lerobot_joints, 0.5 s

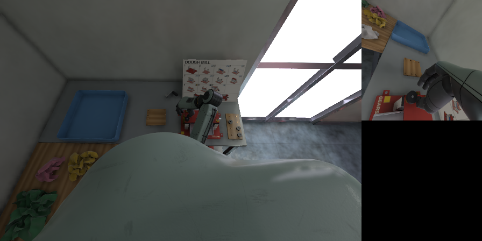R joints 42 9 108 39 -106 -67, 478 -194 950, 0 0 -100, 78 63 0, 29, tips 16 36 147, 31 84 150, 8 84 149, -13 48 80. Torso joints 739. Base. Camera 91 -24 1699, 43 -15 -89, -34 -94 0
{"j1.pos": 42.3, "j2.pos": 9.3, "j3.pos": 107.9, "j4.pos": 38.5, "j5.pos": -106.5, "j6.pos": -66.6, "grip.pos": 25, "thumb_x.pos": 16.1, "thumb_y.pos": 36.1, "thumb_z.pos": 147.1, "index_x.pos": 30.8, "index_y.pos": 84.1, "index_z.pos": 149.8, "middle_x.pos": 8.3, "middle_y.pos": 84.5, "middle_z.pos": 149.3, "ring_x.pos": -13.3, "ring_y.pos": 48.2, "ring_z.pos": 79.7, "t1.pos": 739.0, "forward.pos": 0.0, "left.pos": 0.0, "turn_left.pos": 0.0}

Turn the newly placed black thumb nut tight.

{"j1.pos": 39.1, "j2.pos": 5.6, "j3.pos": 112.4, "j4.pos": 37.5, "j5.pos": -105.5, "j6.pos": -63.7, "grip.pos": 34, "thumb_x.pos": 21.5, "thumb_y.pos": 26.1, "thumb_z.pos": 148.9, "index_x.pos": 30.8, "index_y.pos": 84.9, "index_z.pos": 149.8, "middle_x.pos": 8.3, "middle_y.pos": 84.4, "middle_z.pos": 149.3, "ring_x.pos": -13.3, "ring_y.pos": 48.2, "ring_z.pos": 79.8, "t1.pos": 739.0, "forward.pos": -0.2, "left.pos": 0.0, "turn_left.pos": -0.1}
